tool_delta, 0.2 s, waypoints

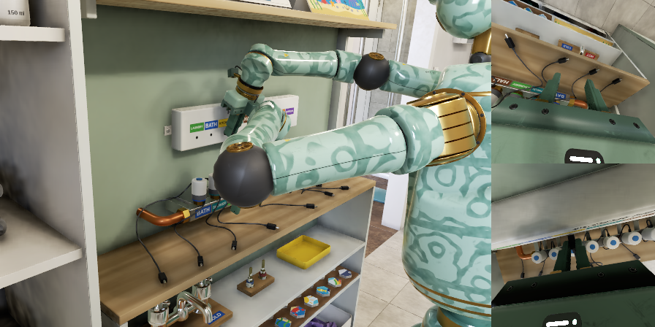R -28 251 1109, -31 91 27, 66 0 75, 11. L 12 372 880, -22 96 15, -56 0 -83, 47. Base. Camera 515, 1 30 96, 100 -5 0

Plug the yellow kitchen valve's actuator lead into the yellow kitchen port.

R512501506500503500495 L498500502500500500500
